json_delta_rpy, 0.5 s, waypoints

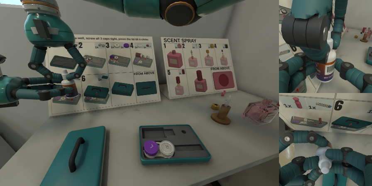R 498 115 134, 0 -1 -100, 11 -99 1, 8, tips 0 -16 129, 12 8 130, -12 9 130. L 495 122 111, 33 -93 -19, -94 -33 1, 25, tips 0 21 145, 12 -21 147, -12 -21 146. Base. Head -14 26. Camera 194 -23 218, 87 -22 -44, -25 -97 0

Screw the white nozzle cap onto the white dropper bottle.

{"right": {"position": {"x": 0.0, "y": 0.4, "z": -1.6}, "rotation": {"roll": 0.1, "pitch": 0.0, "yaw": 0.2}, "grip": 0.12, "thumb": {"thumb_x": 0.0, "thumb_y": -4.6, "thumb_z": 0.7}, "index": {"index_x": 0.0, "index_y": 4.9, "index_z": 0.4}, "middle": {"middle_x": 0.0, "middle_y": 4.1, "middle_z": 0.5}}, "left": {"position": {"x": -0.1, "y": -0.4, "z": 0.9}, "rotation": {"roll": -0.1, "pitch": 0.0, "yaw": 0.0}, "grip": 0.08, "thumb": {"thumb_x": 0.0, "thumb_y": -19.2, "thumb_z": -8.0}, "index": {"index_x": 0.0, "index_y": 17.9, "index_z": -6.1}, "middle": {"middle_x": 0.0, "middle_y": 17.1, "middle_z": -6.0}}, "head": {"pan": 0.0, "tilt": -0.1}}
